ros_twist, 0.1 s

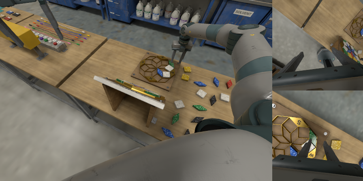R 676 -565 75, 0 0 -100, -45 -89 0, 53. L 621 174 469, 0 0 -100, 0 -100 0, 128. Base. Head -20 57. Camera 123 -25 735, 51 -19 -84, -34 -94 0

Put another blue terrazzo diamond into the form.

right_twist: {linear: {x: -0.171, y: -0.149, z: 0.008}, angular: {x: -0.01, y: 0.00, z: -0.19}}
right_gripper: {position: 0.053}
left_twist: {linear: {x: 0.000, y: 0.000, z: 0.000}, angular: {x: 0.00, y: 0.00, z: 0.00}}
left_gripper: {position: 0.128}
cmd_vel: {linear: {x: 0.000, y: 0.000}, angular: {z: 0.00}}
head: {pan: 0.00, tilt: 0.00}
